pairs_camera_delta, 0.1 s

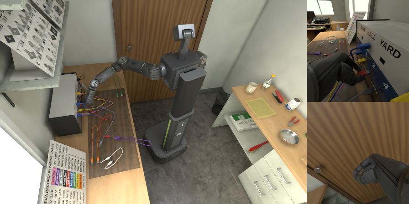R 117 -483 1846, -95 10 31, 17 -66 73, 0, tips 10 37 103, 17 43 105, 5 36 58, -8 35 51, -18 33 46. L -573 24 1438, -68 57 46, -29 -79 54, 3, tips 12 -27 104, 13 -49 105, 6 -38 52, -8 -36 47, -18 -35 43. Base. Camera 1282, 8 -65 -76

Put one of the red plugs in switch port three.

R: position x=+0 y=+0 z=+0 thumb thumb_x=+2 thumb_y=+3 thumb_z=-1 index index_x=-1 index_y=-3 index_z=-1 middle middle_x=+0 middle_y=+0 middle_z=+0 ring ring_x=+0 ring_y=+0 ring_z=+0 little little_x=+0 little_y=+0 little_z=+1 | L: position x=-2 y=+0 z=+0 rotation rx=-0.1 ry=+0.7 rz=+0.7 grip=-3 thumb thumb_x=+1 thumb_y=-12 thumb_z=-4 index index_x=+2 index_y=+13 index_z=-5 middle middle_x=+0 middle_y=+0 middle_z=+0 ring ring_x=+0 ring_y=+1 ring_z=+1 little little_x=+1 little_y=+1 little_z=+1 | base forward=+0 left=+0 turn_left=+0.0
